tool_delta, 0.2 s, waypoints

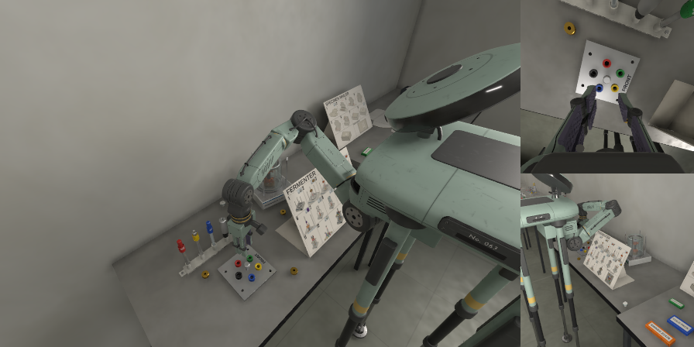R -83 704 506, 0 100 0, 50 0 87, 36. Base. Camera 862, -3 61 79, 100 4 0

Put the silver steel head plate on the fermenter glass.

R501500512 B500500500
